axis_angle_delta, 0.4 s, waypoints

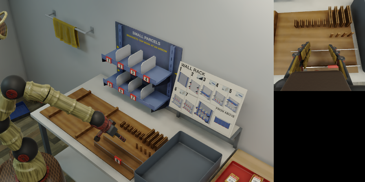R 529 -46 132, 49 23 -84, 41 -91 -1, 61. Camera 93 -1260 1425, 33 73 -60, 91 -41 1

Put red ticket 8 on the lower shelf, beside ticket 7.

position: -4.6 -7.5 -1.9; rotation: -0.73 0.60 -0.32 0.7
